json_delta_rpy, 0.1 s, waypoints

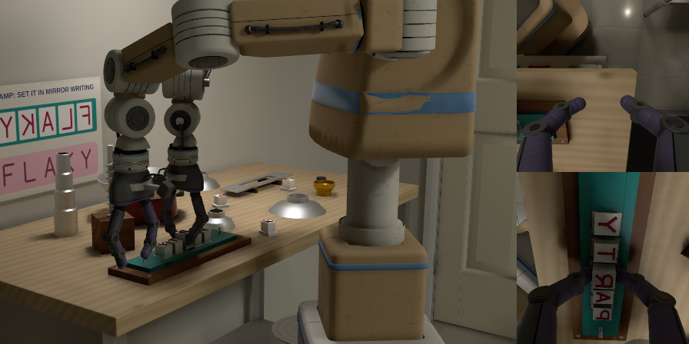R 367 -65 829, 0 0 -100, 79 -62 0, 21, tips 0 -18 146, 0 20 146. L 442 173 867, 0 0 -100, 58 81 0, 41, tips 0 29 146, 0 -28 146. Base. Camera 310 1441 1280, -6 -98 -21, -100 6 1

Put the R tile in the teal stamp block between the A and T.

{"right": {"position": {"x": 0.0, "y": -0.7, "z": -7.4}, "rotation": {"roll": 0.4, "pitch": 0.3, "yaw": -0.8}, "grip": 0.05, "thumb": {"thumb_x": 0.0, "thumb_y": 10.5, "thumb_z": -3.8}, "index": {"index_x": 0.0, "index_y": -15.7, "index_z": -5.8}}, "left": {"position": {"x": 0.6, "y": -0.2, "z": -0.3}, "rotation": {"roll": 0.0, "pitch": -0.1, "yaw": -0.2}, "thumb": {"thumb_x": 0.0, "thumb_y": -0.1, "thumb_z": 0.4}, "index": {"index_x": 0.0, "index_y": -0.2, "index_z": 0.3}}, "base": {"forward": 0.4, "left": 0.3, "turn_left": 0.0}}
